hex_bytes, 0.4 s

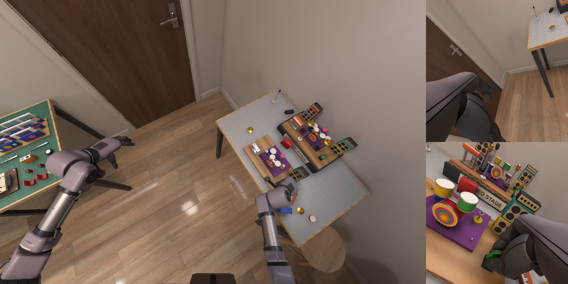R 352 863 102, 1 100 8, 89 -5 46, 2, tips 15 38 125, 21 55 126, 5 56 125, -12 43 56, -28 40 51. L -392 677 204, 0 100 0, -38 0 -93, 96, tips 15 12 123, 26 -105 124, 5 -106 125, -16 -106 122, -40 -102 103. Base. Head 0 69. Camera 1707, 0 93 36, 100 0 0

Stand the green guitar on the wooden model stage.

800800800800800800FA67DE73384080D882824800852820800800800800800800800800800800800800000800800800800800800800800800800800800800800800800800800800800
